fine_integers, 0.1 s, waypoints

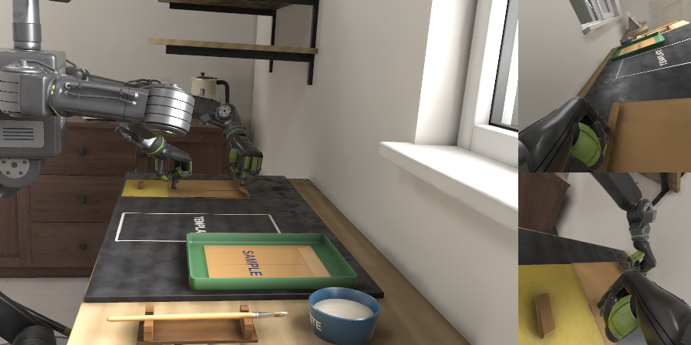R 382 10 30, 16 10 -98, 82 54 19, 0, tips 21 44 80, 18 45 123, 6 43 74, -10 40 67, -22 39 60. L 571 24 36, -11 -26 -96, -47 86 -18, 0, tips 21 -44 80, 16 -53 126, 6 -44 74, -10 -40 66, -22 -39 60. Base. Camera 217 -1454 413, 26 94 -22, 97 -25 6
38208,1030,2973,14385,26803,2514,0,2126,4433,8039,1776,4490,12305,634,4344,7407,-1025,3983,6668,-2207,3888,5988,57092,2414,3643,6997,-28724,3397,0,2085,-4433,8036,1635,-5282,12595,576,-4380,7390,-1026,-4038,6606,-2201,-3863,5969,0,0,0

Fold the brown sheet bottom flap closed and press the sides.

38411,790,1456,14503,26725,2326,0,2184,4415,8053,1276,7290,12805,662,4382,7382,-1028,3983,6657,-2179,3885,6022,57019,7213,3505,7005,-28661,3229,0,2153,-4469,8049,1844,-4277,12304,610,-4350,7458,-1029,-4038,6598,-2190,-3808,6035,5,1,8
